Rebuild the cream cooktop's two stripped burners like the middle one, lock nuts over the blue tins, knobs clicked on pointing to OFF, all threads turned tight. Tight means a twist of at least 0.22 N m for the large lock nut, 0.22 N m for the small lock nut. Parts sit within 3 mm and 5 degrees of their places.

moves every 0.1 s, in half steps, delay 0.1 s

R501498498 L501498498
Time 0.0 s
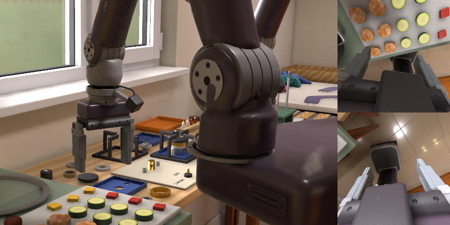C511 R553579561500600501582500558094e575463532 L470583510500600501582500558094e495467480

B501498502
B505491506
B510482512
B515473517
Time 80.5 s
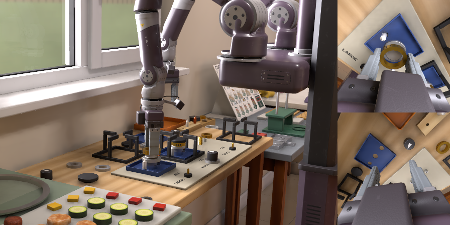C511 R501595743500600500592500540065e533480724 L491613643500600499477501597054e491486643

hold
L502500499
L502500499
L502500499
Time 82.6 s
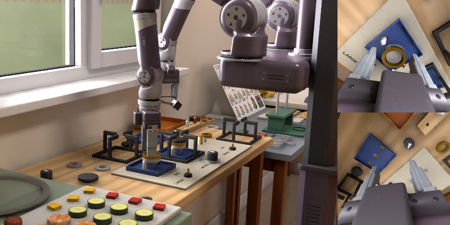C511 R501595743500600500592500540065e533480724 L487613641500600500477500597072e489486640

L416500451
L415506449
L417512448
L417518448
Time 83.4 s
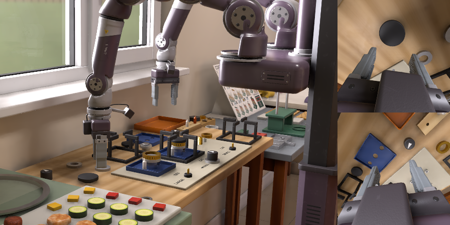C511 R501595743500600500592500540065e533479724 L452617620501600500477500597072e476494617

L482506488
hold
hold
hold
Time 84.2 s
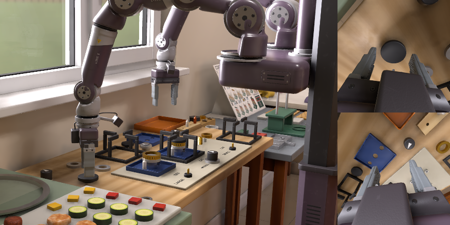C511 R501595743500600500592500540065e533480724 L446622617500600499477501597072e474501614

L502514499
L502504501
hold
hold
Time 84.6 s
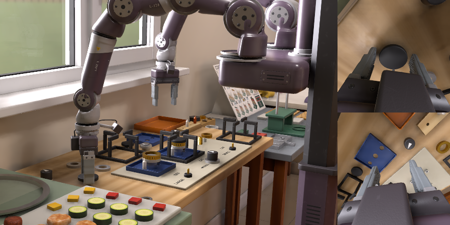C511 R501595743500600500592500540065e533479724 L446627617500600499477501597072e474505614

L502496499500500500460
L502496499500500500460
L502498499500500500460
L502498499500500500490
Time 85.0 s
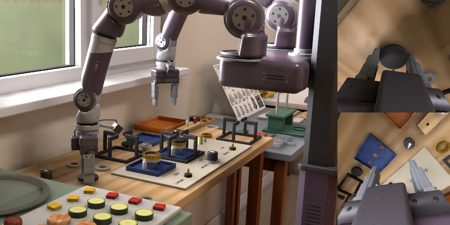C511 R501595743500600500592500540065e533480724 L446627617500600499477501597058e474505614

L504494501500500500490
L517478508500500500490
L531460516
L552454531
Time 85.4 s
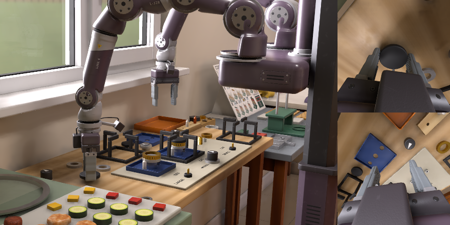C511 R501595743500600500592500540065e533480724 L448624618500600499477500597057e474503615

L571456540
L581460546
L584466547
L584468547
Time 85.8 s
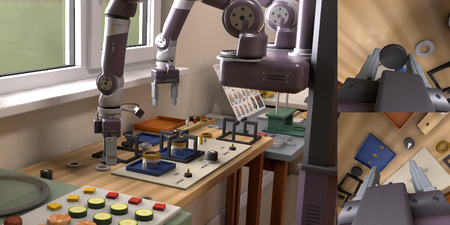C511 R501595743500600500592500540065e533480724 L463616627499600499477500597057e478491622

L584470547
L584474547
L583482545
L573496540
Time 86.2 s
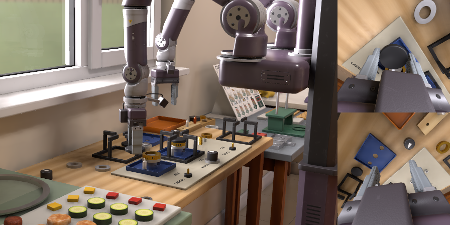C511 R501595743500600500592500540065e533480724 L481610637500600500477500597057e486484633

L559506533
L534506518
L512502505
hold
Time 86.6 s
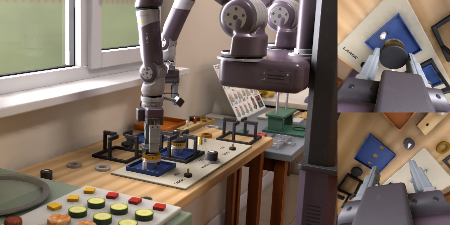C511 R501595743500600500592500540065e533480724 L491611643500600500477500597057e492484643

hold
hold
hold
L502502499
L502506499
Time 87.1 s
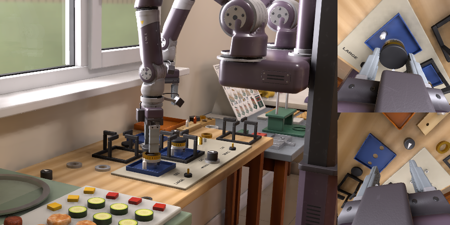C511 R501595743500600500592500540065e533480724 L491611643500600500477500597057e492484643

L501512498
L501516498
L502512499
hold
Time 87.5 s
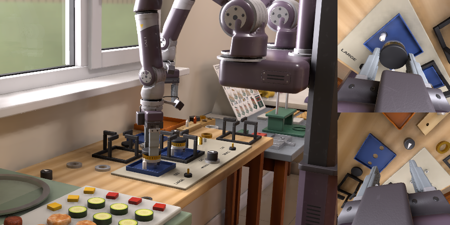C511 R501595743500600500592500540065e533480724 L491614643500600500477500597057e491487643

L502500499
hold
L502500499501500502510
hold
